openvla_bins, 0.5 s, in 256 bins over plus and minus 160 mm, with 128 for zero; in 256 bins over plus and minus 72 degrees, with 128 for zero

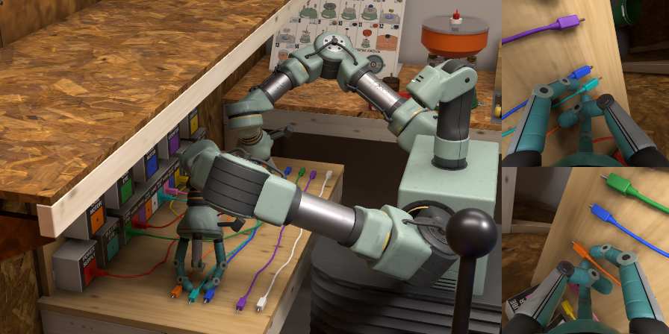R 26 0 1970, 18 49 85, -23 86 -45, 27, tips 0 28 102, 16 8 146, -16 8 146. L -102 225 1487, -5 98 -19, -7 -19 -98, 27, tips 0 -28 102, 16 -9 146, -16 -9 146. Base. Camera 846, -1 -91 -42

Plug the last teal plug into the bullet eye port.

128 128 128 128 128 128 65 128 128 128 130 133 130 126 133 128 128 128 128 128 128 128 60 128 128 128 129 124 130 126 125 131 128 128 128
